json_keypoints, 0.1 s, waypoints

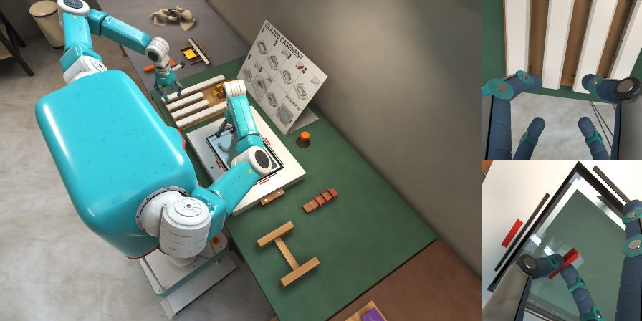R 419 86 73, 1 0 -100, -21 -98 0, 0, tips 0 -6 122, 79 0 121, 0 7 123, -75 0 122. L 291 389 105, 1 -1 -100, 75 -66 1, 58, tips 0 36 123, 35 0 123, 0 -36 123, -35 0 123. Base. Camera 18 -497 967, 31 43 -85, 81 -59 1
{"right": {"points": [418.4, 86.3, 193.0, 421.5, 95.8, 72.9, 417.2, 76.2, 73.0], "thumb": [0.0, -6.4, 122.5], "index": [79.1, 0.0, 120.6], "middle": [0.0, 7.1, 122.7], "ring": [-75.2, 0.0, 122.2]}, "left": {"points": [289.6, 389.8, 225.1, 319.7, 363.1, 105.5, 261.5, 415.0, 104.7], "thumb": [0.0, 35.7, 123.0], "index": [35.1, 0.0, 123.3], "middle": [0.0, -35.7, 123.3], "ring": [-35.2, 0.0, 123.4]}, "base": [0.0, 0.0, 0.000]}

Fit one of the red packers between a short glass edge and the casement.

{"right": {"points": [419.5, 85.1, 192.2, 422.5, 94.5, 72.2, 418.2, 75.0, 72.2], "thumb": [0.0, 4.2, 115.9], "index": [78.8, 0.0, 120.8], "middle": [0.0, -8.2, 113.3], "ring": [-75.1, 0.0, 122.2]}, "left": {"points": [291.0, 389.9, 224.6, 321.1, 363.1, 105.2, 263.7, 414.4, 104.1], "thumb": [0.0, 35.4, 123.7], "index": [36.1, 0.0, 123.3], "middle": [0.0, -35.9, 123.1], "ring": [-35.6, 0.0, 123.5]}, "base": [1.4, -4.6, 0.109]}
